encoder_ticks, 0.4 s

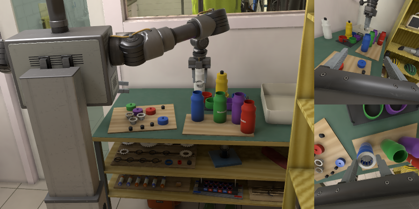R joints 110 64 -122 92 -75 8 -55, 479 -531 224, 0 1 -100, -14 -99 -1, 48. L joints 63 17 -109 113 15 -18 -122, 399 -157 233, 18 -97 -18, -98 -18 0, 96. Torso joints 928. Base. Camera -1134 -446 830, 91 8 -41, 6 -100 -7
3300,2775,655,3096,1194,2142,1418,48,2768,2245,809,3329,2222,1839,655,96,928,0,0,2048

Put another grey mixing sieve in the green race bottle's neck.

3355,2870,592,3010,1176,2148,1225,44,2773,2246,811,3334,2219,1835,660,96,924,0,0,2048
